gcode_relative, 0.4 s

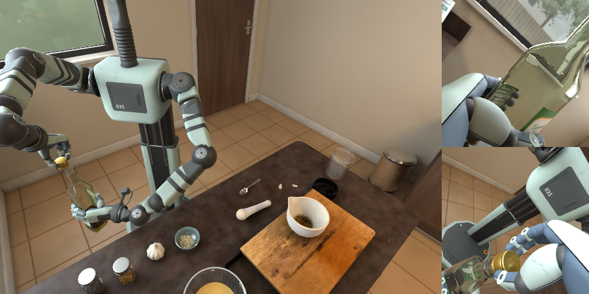R 485 -51 307, 1 0 -100, -100 -2 -1, 26, tips 13 19 104, 20 57 105, 5 58 105, -8 36 47. L 471 -50 113, -56 -83 5, -83 56 0, 55, tips 12 -5 105, 18 -73 105, 3 -71 105, -11 -73 102. Camera 953 463 794, -78 -8 -62, -13 99 3

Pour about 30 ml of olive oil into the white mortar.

T1 G91 G1 X7.0 Y12.6 Z5.8 A0.0 B0.1 C-40.5 S11.3
T2 G91 G1 X-35.3 Y62.5 Z17.1 A0.1 B-0.3 C8.8 S40.2
